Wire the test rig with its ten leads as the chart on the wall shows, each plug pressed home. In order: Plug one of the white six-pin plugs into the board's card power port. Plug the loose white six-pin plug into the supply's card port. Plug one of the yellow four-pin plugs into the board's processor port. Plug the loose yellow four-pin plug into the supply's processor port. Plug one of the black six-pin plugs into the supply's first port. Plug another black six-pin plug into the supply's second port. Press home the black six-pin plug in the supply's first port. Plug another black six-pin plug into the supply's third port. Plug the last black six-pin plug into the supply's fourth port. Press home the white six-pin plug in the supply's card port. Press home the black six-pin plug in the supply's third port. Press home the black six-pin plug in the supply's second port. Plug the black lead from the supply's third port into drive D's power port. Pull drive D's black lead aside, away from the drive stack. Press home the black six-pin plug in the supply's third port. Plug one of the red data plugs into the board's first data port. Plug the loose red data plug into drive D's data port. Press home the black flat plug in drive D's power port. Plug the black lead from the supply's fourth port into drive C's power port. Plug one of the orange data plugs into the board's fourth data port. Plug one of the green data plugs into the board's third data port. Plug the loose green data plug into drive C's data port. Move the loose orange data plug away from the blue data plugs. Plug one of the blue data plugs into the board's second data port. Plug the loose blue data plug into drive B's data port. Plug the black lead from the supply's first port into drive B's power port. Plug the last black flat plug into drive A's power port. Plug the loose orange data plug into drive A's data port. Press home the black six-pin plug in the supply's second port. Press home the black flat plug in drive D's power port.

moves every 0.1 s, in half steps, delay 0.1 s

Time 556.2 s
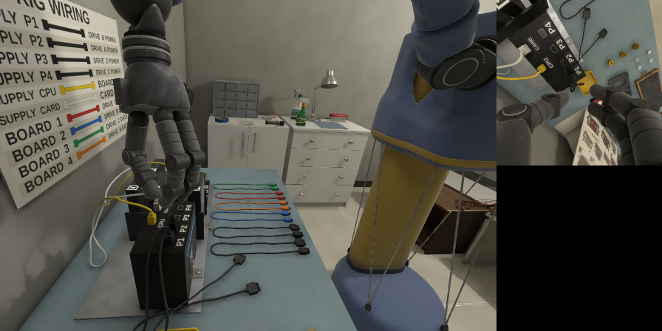C524 R467544329510597477586480452035t500471679i515528680m485528680e552400391

Rt500444497i500555497m500554497
Ri500539493m500537494
Rt500482494m500519495
hold
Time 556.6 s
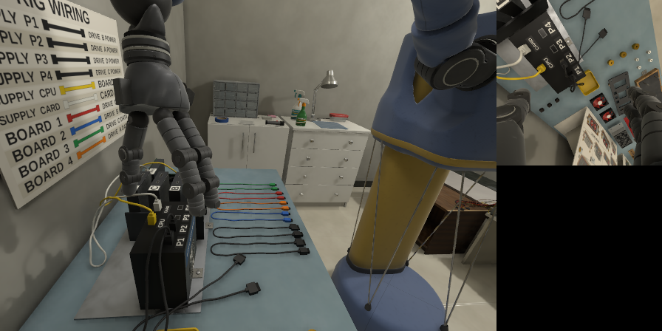C524 R467544329510597477586480452152t500411679i515586680m485585680e552400391

hold
R528492514501484501500t500503499i500496500m500497499
R553488523504470501500t500512499i500488500m500489499
R565482526504464501500t500512500i500488500m500489500
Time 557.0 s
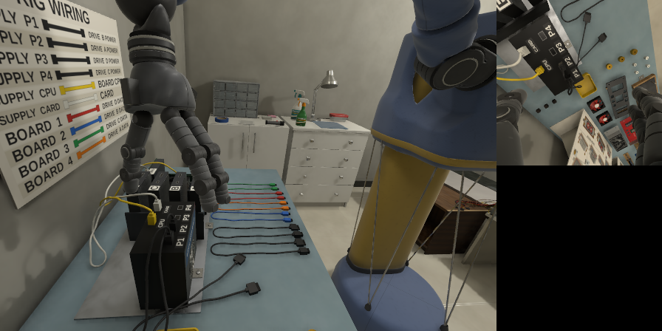C524 R471544330511597479589481459152t500411677i515587678m485587679e553399390

R565484529504464501500t500510500i500489500m500489500
R562486529504462501500t500507500i500489500m500489500e531488472
R560488528504462501500t500506500i500489500m500489500
R562486526504464501500t500506500i500489500m500489500
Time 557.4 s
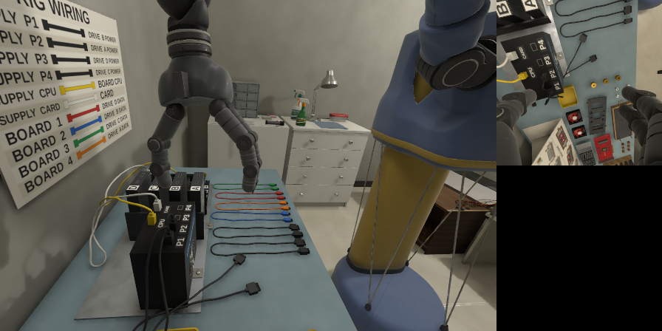C524 R484541336514598485597484485124t500425677i515571678m485571678e564393384

R563486528506464503500t500506500i500489500m500489500
R563484528506462503500t500507500i500489500m500489500
R563486528504464501500t500508500i500489500m500489500
R562490526503464503500t500509500i500488500m500489500
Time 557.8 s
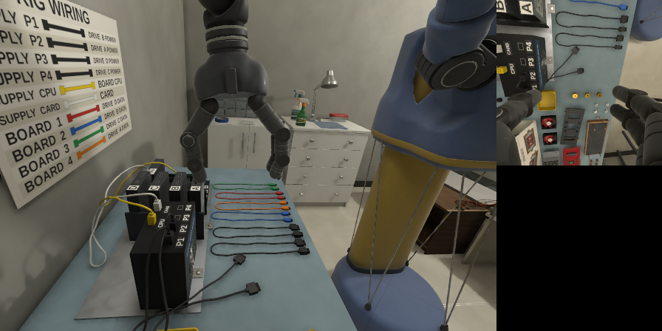C524 R497539341515599492598486512102t500433677i515557678m485558678e577388375

R558498528503464503500t500509500i500488496m500488497
R558508525503464503500t500509500i500488491m500488492e540508455
R553520523503464503500t500509499i500487483m500488486e537516452
R549532522503462503500t500509499i500489486m500488485e533526445
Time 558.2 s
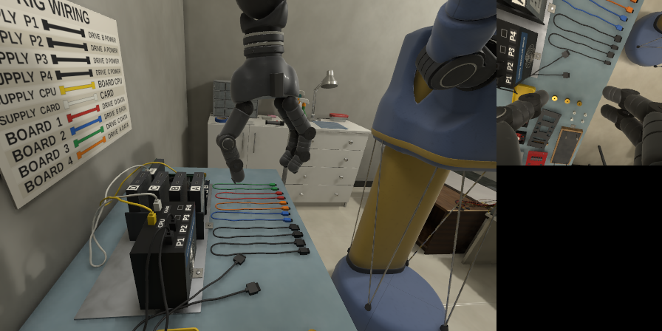C524 R510540347513599498592489538075t500444677i515541672m485542673e590386365

R545542520501462504500t500511493i500490492m500489490e528536442
R544548519501464504500t500512488i500490498m500490496e525540442
R544552522501464504500t500513484i500494499m500494499e522542442
R544554522501464504500t500512489i500496500m500495500e520544444
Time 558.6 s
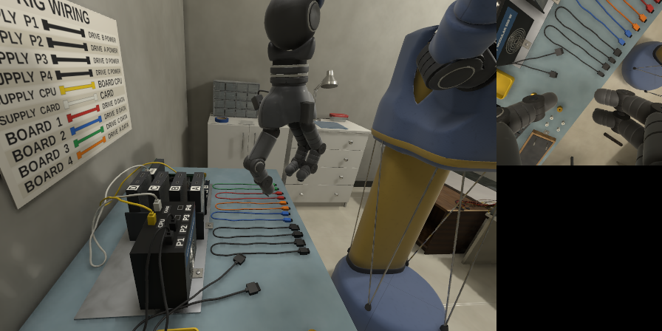C524 R519550351510599502578491562046t500459667i515527660m485528660e599391354

R544554519500464506500t500508494i500498500e520546447
R544552519500464506500t500506498e523546449
R544552519500464506500t500505500
R544554519499464504500t500494503
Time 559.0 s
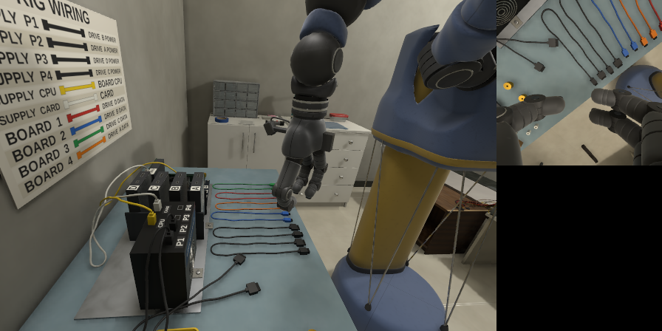C524 R528562355505600505559493581032t500470658i515525660m485525660e606399342

R544554519499464504500t500503500
R544554522499464504500
R544552522497464506500e510546465
R544552519497464506500e509544469
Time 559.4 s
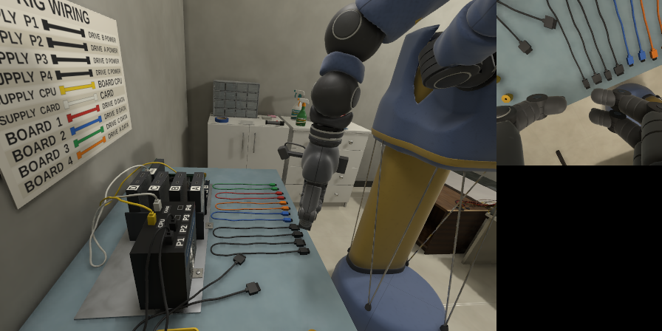C524 R537575359501600505534495594029t500473659i515525660m485525660e611409333

R544552519496464504500
R542554520497464503500
R542554520497464503500
R544554522496464504500
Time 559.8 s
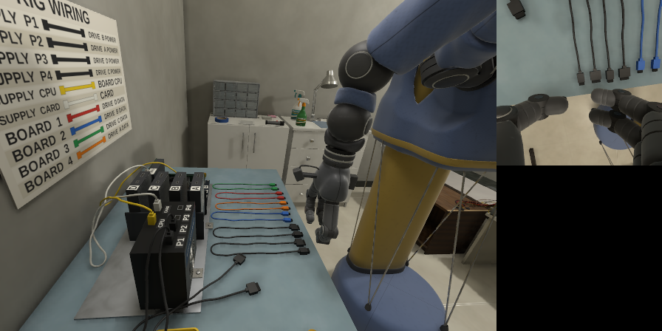C524 R546587362497600502507498600028t500474658i515525660m485525660e614418326

R541548519496466504500
R527528513497480503500e493532487
hold
R503498503
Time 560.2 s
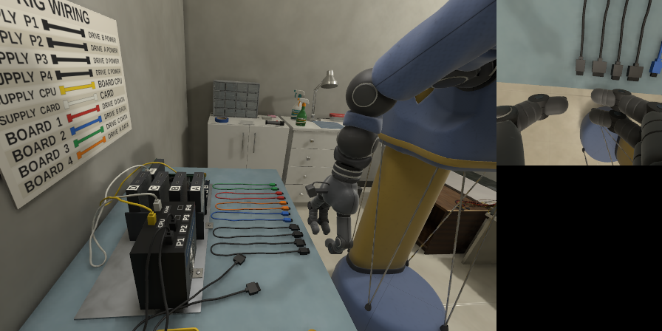C524 R552596365495600499488500599028t500474658i515525660m485525660e614428321

R501498501500500500500
R501502501t500499500
R504526501496500499500t500502499i500498499m500498499
R504548501490502498500t500502500i500499500m500499500
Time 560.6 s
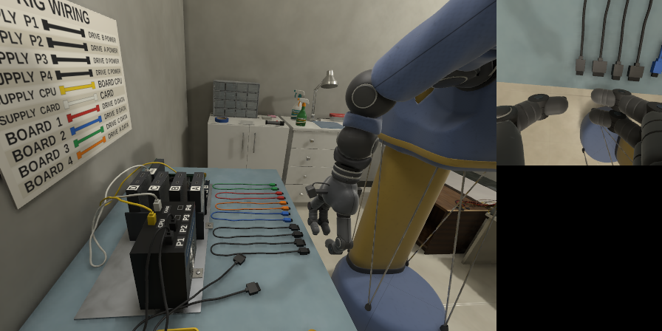C524 R552597365495600499488500599028t500474658i515525660m485525660e614428321

R494544500t500503499i500497499m500497499
R484522501496500499500t500505498i500495498m500495498
R477506500t500500501i500500501m500500501e466510508
R472498500499500501500i500502501m500502501e470506510
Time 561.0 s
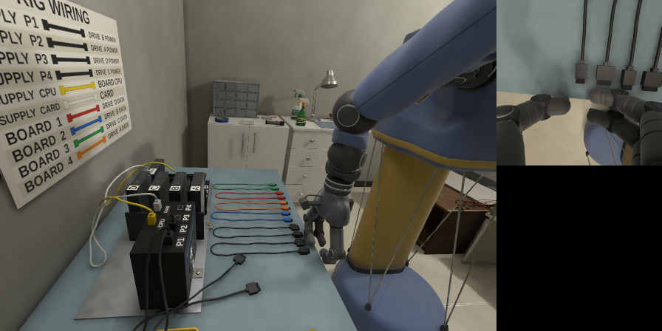C524 R550606365496600495488505599020t500478657i515521659m485521659e606435321

R466496497
R466496497i500501500m500501500
R465498498t500499500
R467498498
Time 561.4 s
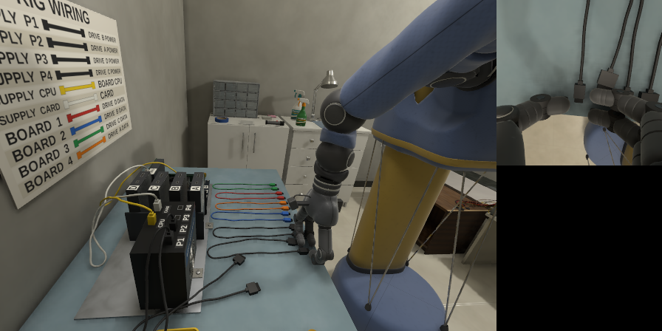C524 R543605364496600495488505599025t500476659i515523660m485523660e601435322

R472498500
R480496500
R490496501
hold
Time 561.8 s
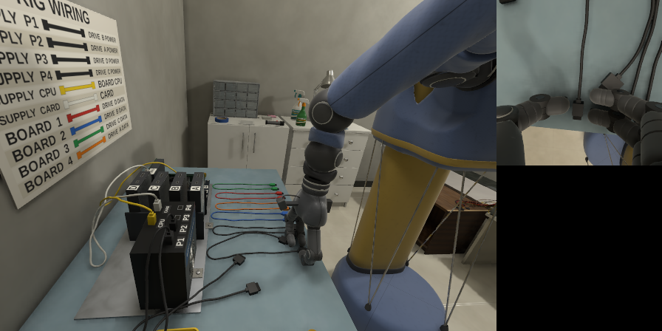C524 R537606363496600495488505599025t500475659i515523660m485523660e598437323

R501498501
hold
hold
hold
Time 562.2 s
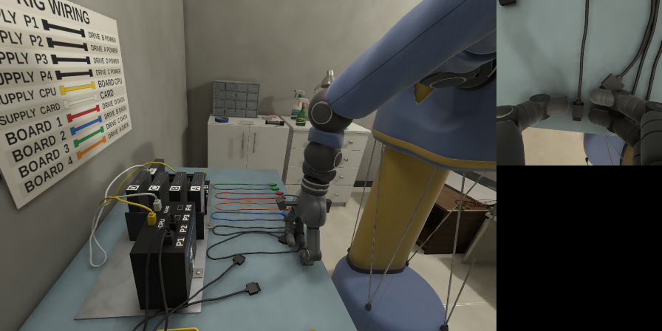C524 R537606363495600495489505599025t500475659i515523660m485523660e597437323

hold
R501496501
R499496501i500501500
hold
R499498501
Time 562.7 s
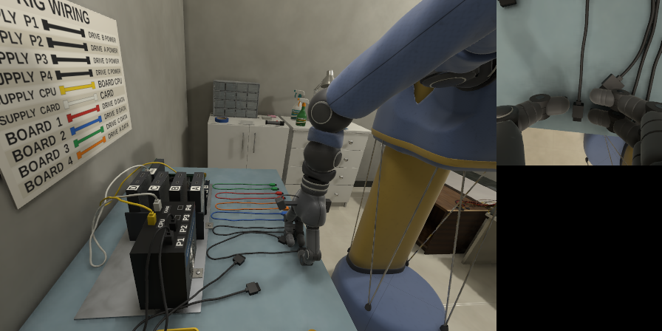C524 R537606363495600495489505599025t500475659i515523660m485523660e597437323

hold
hold
Ri500500501
hold
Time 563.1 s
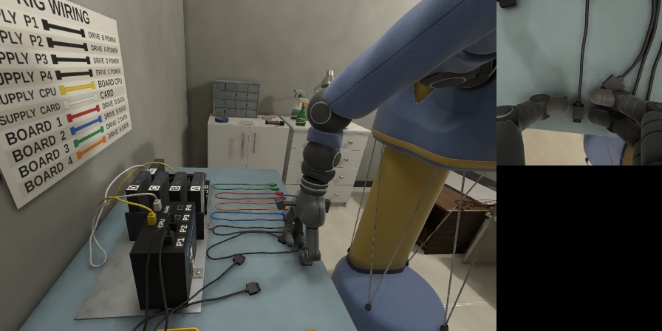C524 R536606363495600495489505599025t500475659i515523660m485523660e597437323

hold
R500500503
R500502503
R501502501
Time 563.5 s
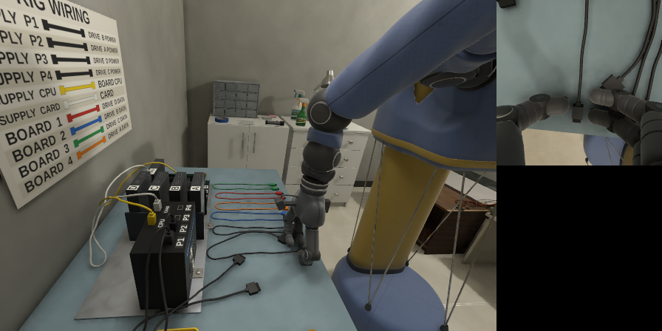C524 R536606363495600495489505599025t500475659i515522660m485523660e597437323

hold
Ri500502501
hold
Rt500504500i500497501m500496500
Rt500505500i500496501m500495500
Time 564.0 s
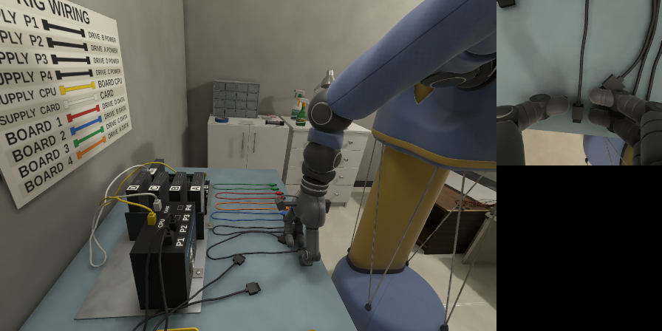C524 R536606363495600495489504599025t500475659i515523660m485523660e598437323

Rt500505500i500496500m500495500
Rt500504500i500495500m500495500
Rt500503500i500495500m500495500
Rt500503500m500495500
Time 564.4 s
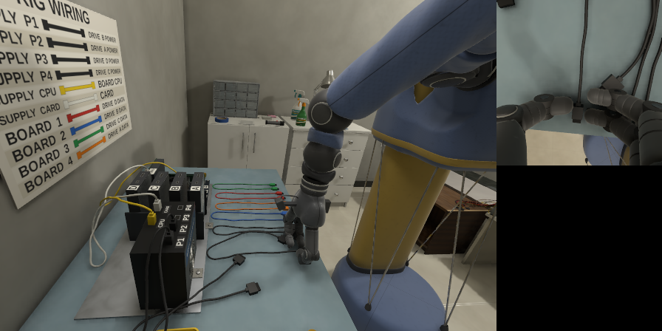C524 R536606363495600495489504599015t500481659i515519660m485518660e598437323

Rt500499500i500495500m500499500
Ri500495500
hold
Ri500496501
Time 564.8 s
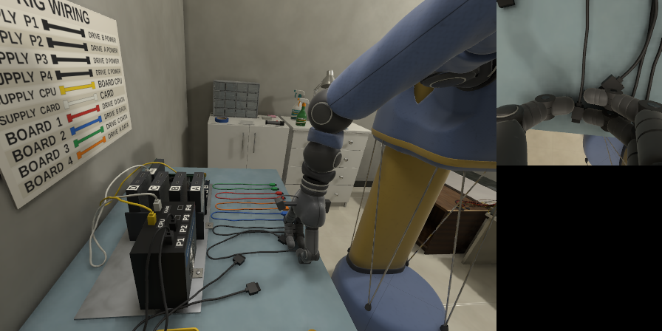C524 R536606363495600495489504599011t500481659i515514660m485515661e598437323

Ri500496501
Ri500496501
Rt500503499i500499499m500498499
Rt500509496i500495497m500493497
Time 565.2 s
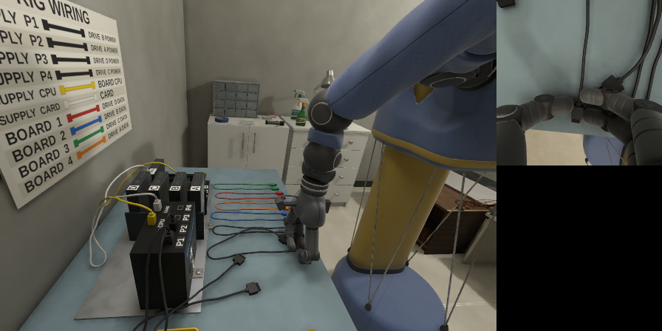C524 R536606363495600495489504599009t500481659i515509660m485515660e598437323

Rt500514493i500492495m500489495
Rt500513493i500491495m500489495
Rt500513493i500492495m500488494
Rt500514492i500492495m500487494
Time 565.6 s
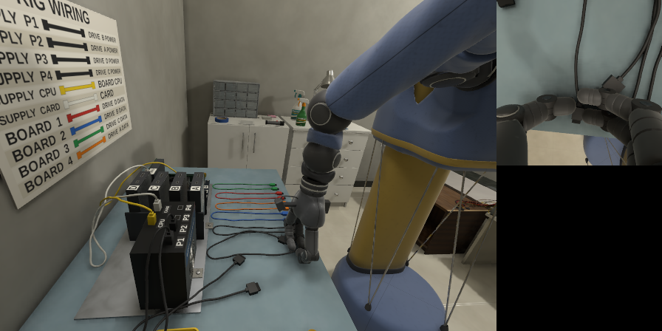C524 R536606363495600495489505599004t500484658i515506658m485514660e597437323

hold
Rm500486494
hold
hold
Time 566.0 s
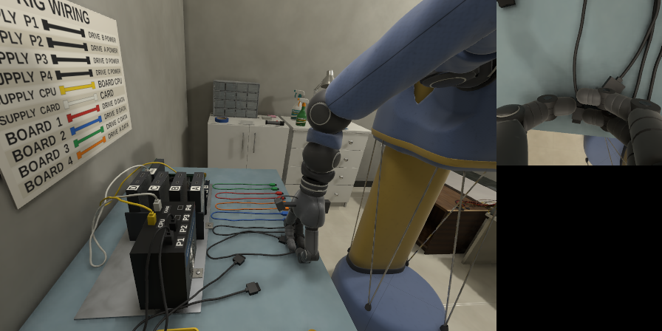C524 R536606363496600495489505599003t500484658i515506658m485515660e597437323

hold
R501494501
R500488503
R499478501t500513492i500493496e496486507
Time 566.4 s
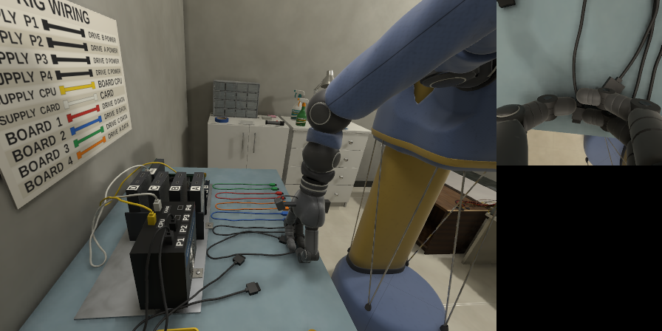C524 R536606363496600495489505599003t500485658i515506658m485515661e597437324

R496468501t500509495i500495498m500489495
R493462501t500507497i500497499m500492497
R493464501
R496476501m500491496
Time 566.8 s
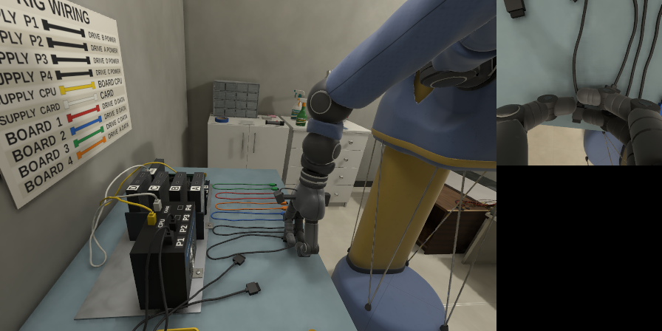C524 R535600363495600494489505599003t500485659i515506659m485515661e598432325

hold
hold
hold
hold
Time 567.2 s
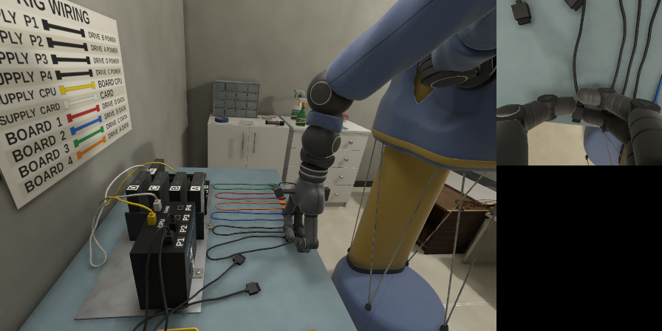C524 R534598363496600494489505599003t500484659i515506659m485514661e599430326

hold
R501492501500500503500
R496472499498498516500
R490452493498496530500
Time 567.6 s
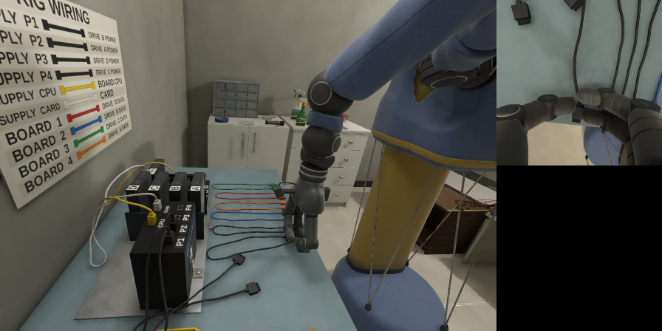C524 R534597363495600495488505599003t500484659i515506659m485514661e599430325

R490440490500496537500t500508496
R487440490500496537500t500510495i500495497m500490495e599498470
R483444491498496538500t500511493i500493496m500488494e594508473
R479450493498496538500t500512493m500487494
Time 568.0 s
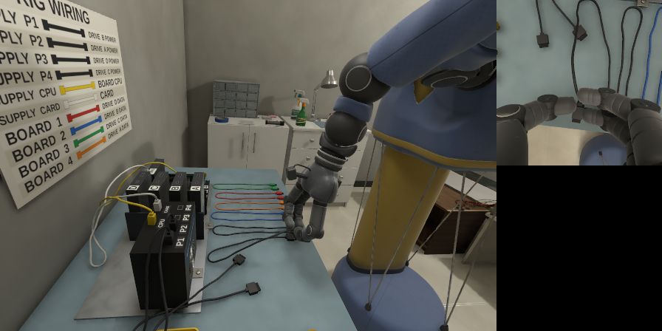C524 R531586361472596493485503599003t500485659i515506659m485515661e619427320

R476456490498498538500t500514492i500491495m500486493
R472458486498498538500t500515491i500491494m500485492
R469462488497496540500
R465466487497496540500m500484492e580586467
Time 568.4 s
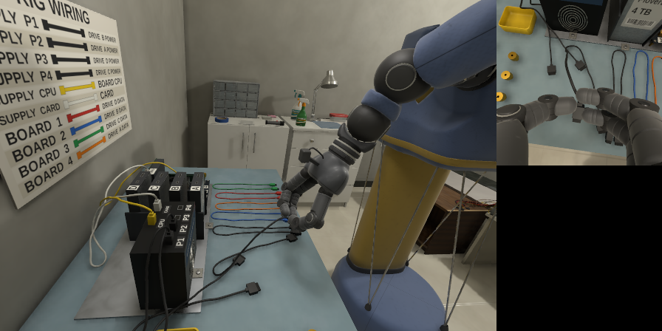C524 R525576358447585491482499598002t500485659i515505659m485515661e639433314

R462472487495496538500i500491495
R458474485495496538500
R455476485497496540500
R454478484497496540500
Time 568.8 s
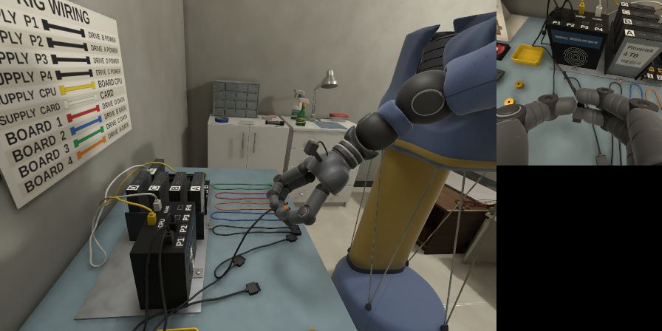C524 R515570355427567486479497598002t500485659i515504659m485515661e654451308

R452482482495496541500e565668484
R449484482495496541500
R448484484494498540500
R448484481494496540500
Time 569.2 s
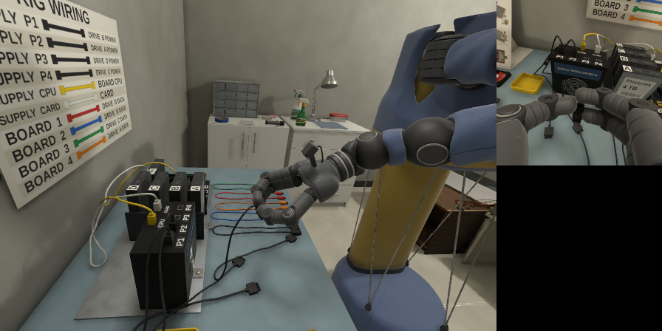C524 R504565350412545483477493597002t500485659i515504659m485515661e666482304

R449484482494496542500
R448484484494496542500e493660527
R446484482494496542500
R444484485494496540500
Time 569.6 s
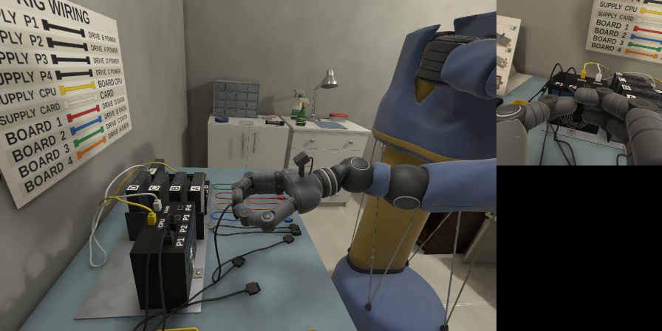C524 R493562346404519479477490597001t500485659i515503659m485515661e668514308

R438488491494496537500
R432492496494496531500e430600532
R435498508495498521500e426570525
R442502515498498510500e433546518
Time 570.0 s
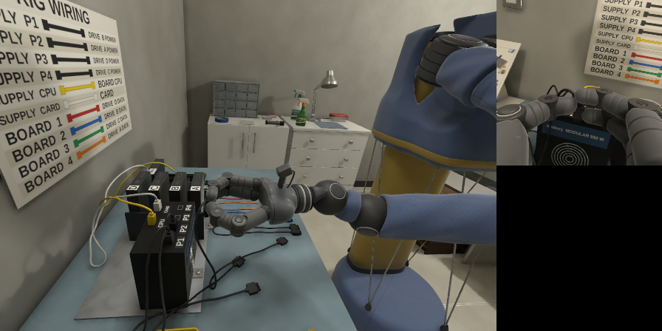C524 R479559342403494476477488597001t500485659i515503659m485515662e658537314

R447504518e439532515
R453504518t500514491e445524512
R472502511t500511494i500496497m500487494e465516509
Rt500508496i500499499m500490496e484506504
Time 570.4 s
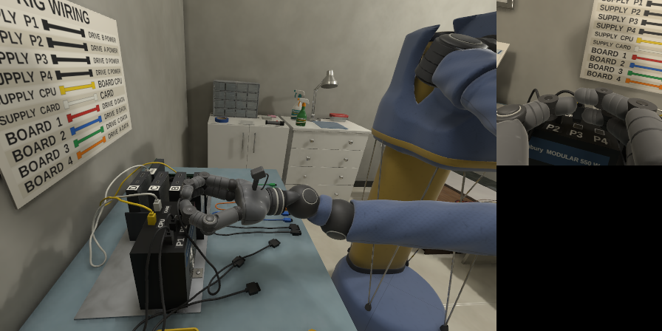C524 R467561345404490476477488597001t500485659i515503658m485515662e646544317

hold
hold
R500496503
hold
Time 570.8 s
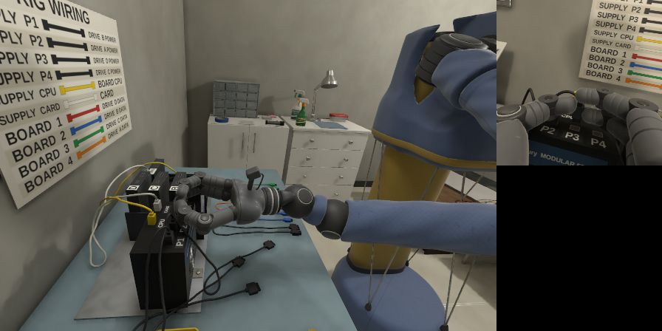C524 R466561345404490475477487596002t500485659i515504659m485515662e645545317

R500496503
R500496503
hold
hold
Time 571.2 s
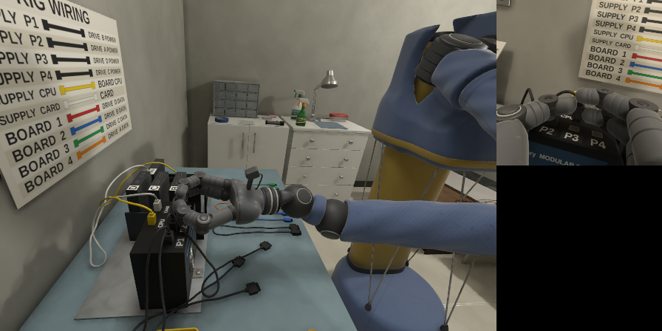C524 R466561346404490476477488596002t500485659i515504659m485515662e645545317

hold
hold
hold
hold
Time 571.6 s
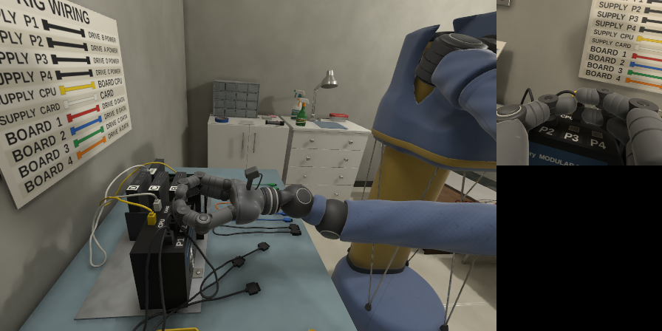C524 R466561346404490476477488596002t500485659i515504659m485515662e645545317

hold
hold
hold
hold
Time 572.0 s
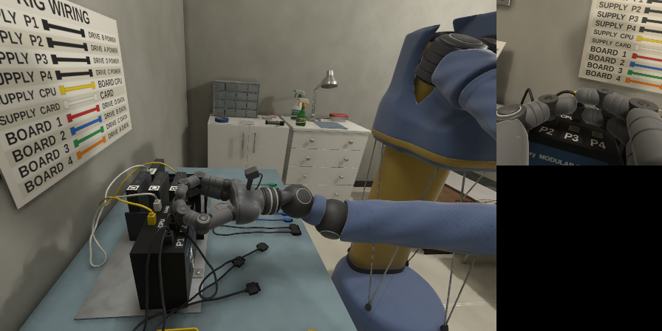C524 R466561346404490476477488596002t500485659i515504659m485515662e645545317

hold
hold
hold
hold
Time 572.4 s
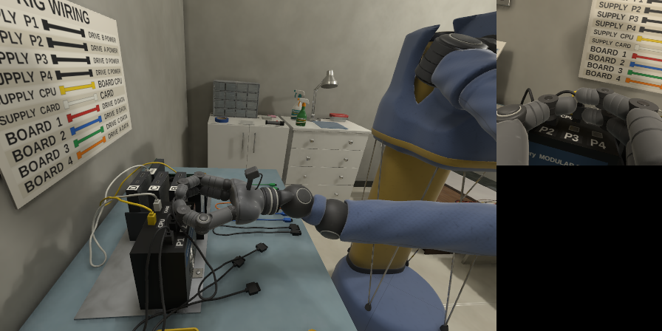C524 R466561346404490476477488596002t500485659i515504659m485515662e645545317

R504504501504502504500
R506512500507502507500
R506508500504502504500
hold
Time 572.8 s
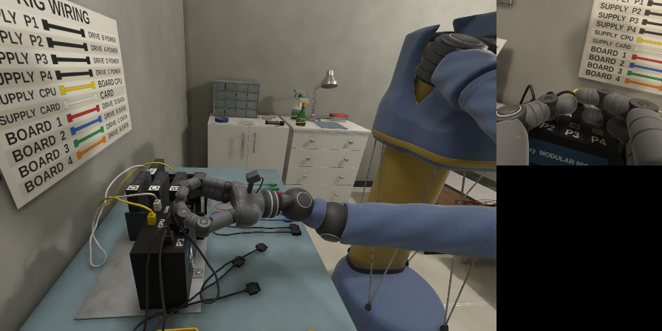C524 R466562345404489476478484596002t500485659i515504659m485515662e645547318

hold
hold
hold
hold
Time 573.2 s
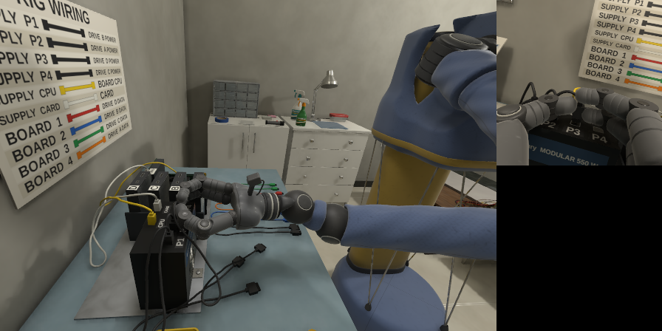C524 R466563345404488476479484596002t500485659i515504659m485515662e646547318

hold
R504496501
hold
hold
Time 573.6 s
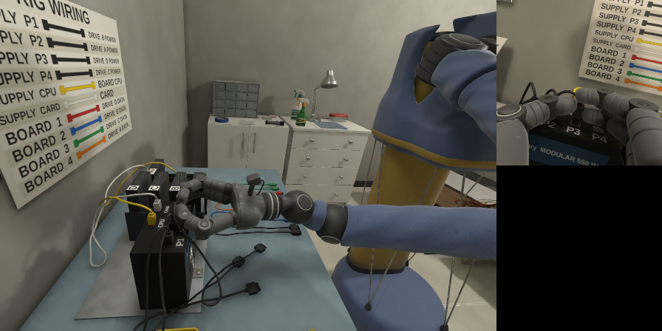C524 R466563345404488476478484596002t500485659i515504659m485515662e646547318

hold
R500498503501502501500
R499498501503502503500
hold
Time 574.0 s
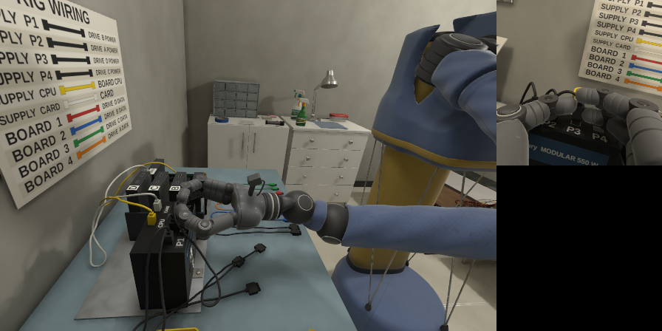C524 R466563345403488477479483596002t500485659i515504659m485515662e646547318

hold
Rt500509495i500496498m500489495
Rt500508495i500497498m500490495
Rm500489495
